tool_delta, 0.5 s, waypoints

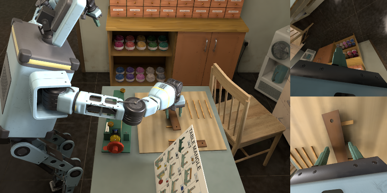R 196 1089 1115, 10 100 2, -99 10 -13, 60. L -268 816 1633, 23 94 27, -77 0 64, 0. Base. Camera 1128, 2 65 76, 100 -4 0

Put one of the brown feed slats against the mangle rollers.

R500500507500500500500 L500500500 B500500500
